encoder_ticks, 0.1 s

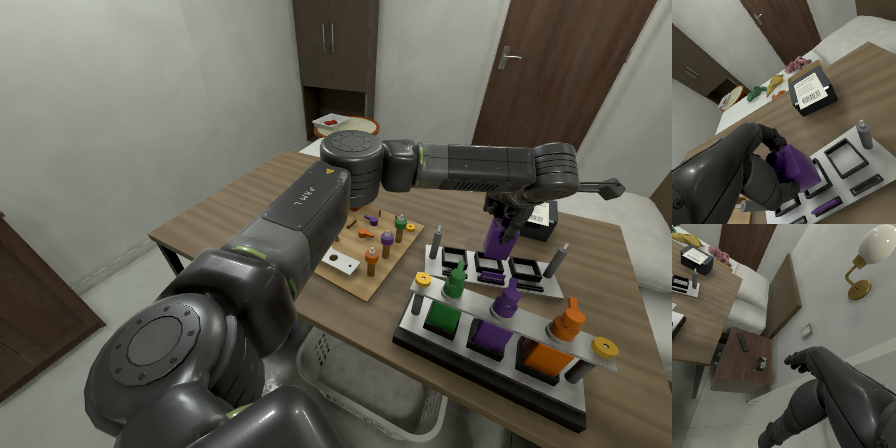R joints 15 119 16 121 108 -67 38, 366 -336 1190, 0 0 -100, 100 0 0, 96, tips 15 -12 123, 21 106 124, 4 106 125, -13 107 122, -28 104 102. L joints 96 32 -96 74 57 -82 83, 640 246 981, 0 0 -100, -79 -61 0, 42, tips 16 -20 124, 24 -76 125, 7 -77 125, -10 -43 56, -22 -42 51. Torso joints 291. Base. Head 54 37. Camera 64 69 1394, 44 65 -62, 81 -59 -4
2214,3401,2230,3425,3274,1281,2478,96,15,-12,123,21,106,124,4,106,125,-13,107,122,-28,104,102,3145,2415,960,2895,2702,1114,2995,42,16,-20,124,24,-76,125,7,-77,125,-10,-43,56,-22,-42,51,291,0,0,2048,2662,2470

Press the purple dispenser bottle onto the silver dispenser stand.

2214,3400,2229,3425,3274,1281,2478,96,15,-12,123,21,106,124,4,106,125,-13,107,122,-28,104,102,3129,2417,958,2898,2690,1126,3005,27,19,-58,110,22,-55,120,5,-57,119,-10,-43,55,-21,-41,52,291,0,0,2048,2662,2470
